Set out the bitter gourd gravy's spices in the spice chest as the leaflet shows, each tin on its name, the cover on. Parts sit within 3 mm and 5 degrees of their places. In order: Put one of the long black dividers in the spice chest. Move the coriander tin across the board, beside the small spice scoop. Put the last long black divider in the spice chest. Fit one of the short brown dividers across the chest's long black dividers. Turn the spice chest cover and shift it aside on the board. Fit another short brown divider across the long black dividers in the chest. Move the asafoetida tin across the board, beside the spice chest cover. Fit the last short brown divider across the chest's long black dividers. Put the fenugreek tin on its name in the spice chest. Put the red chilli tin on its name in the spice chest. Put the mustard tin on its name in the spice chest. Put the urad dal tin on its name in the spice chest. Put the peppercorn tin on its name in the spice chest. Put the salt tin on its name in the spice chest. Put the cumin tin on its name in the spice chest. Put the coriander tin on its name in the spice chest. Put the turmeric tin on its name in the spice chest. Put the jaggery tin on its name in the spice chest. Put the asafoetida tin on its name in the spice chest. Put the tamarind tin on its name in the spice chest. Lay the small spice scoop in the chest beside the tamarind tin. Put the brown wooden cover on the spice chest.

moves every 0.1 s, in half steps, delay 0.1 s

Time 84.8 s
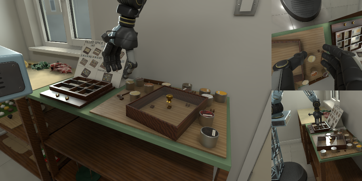C524 R484543413482596522440471575040t500460676i530523678m500523678r470523678e477382334

R526502569511576505500t500512500i500495500m500494500r500494500
R529502571512576504500t500512500i500496500
R529504571514574500500t500512500
R527502567513562499500t500503499i500498499m500497499r500497499
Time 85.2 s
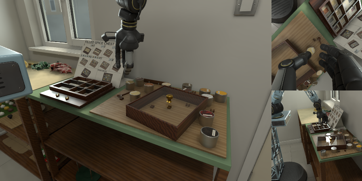C524 R490544428495593537489463592021t500473676i530518678m500518678r470518678e475383343

R524502560509552497500t500512495i500493497m500493497r500493497
R524504557508546496500t500503500i500499500m500500499r500499500
R522504556508540496500t500503501i500501501m500502501r500502501
R525504559505534496500t500500502r500503501
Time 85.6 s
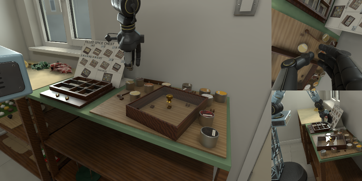C524 R496544441509590542521457588013t500479675i530515678m500516677r470515678e470383355

R528506558505530496500t500506498i500497499m500497499r500497499
R526506561505528496500t500501500i500501500m500501500r500501500
R535510573503524495500m500501500
R547512591502518497500
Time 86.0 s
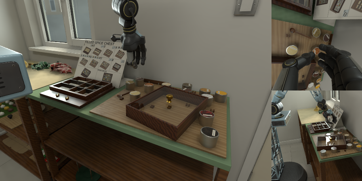C524 R501545452518589542537454581010t500482675i530515677m500516677r470515678e465385366

R556516606502510497500
R561518610499504497500
R562518611
R562518615
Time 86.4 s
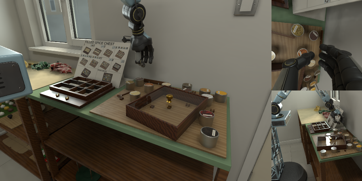C524 R515549477521589541542454578013t500481675i530517678m500517678r470517678e461397390

R557534605
R548560586
R532582556
R516592523
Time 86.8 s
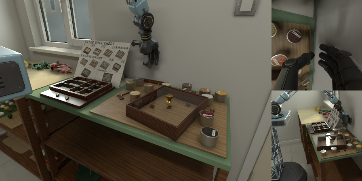C524 R525560496521589540542455579013t500481675i530517678m500517678r470517678e464414405

R503578502
R499550497
R498524499
R499510497
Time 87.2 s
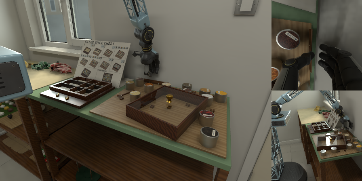C524 R525572497522589541542454578013t500481675i530517678m500517678r470517678e469422408

R499506497
hold
R500504500
hold
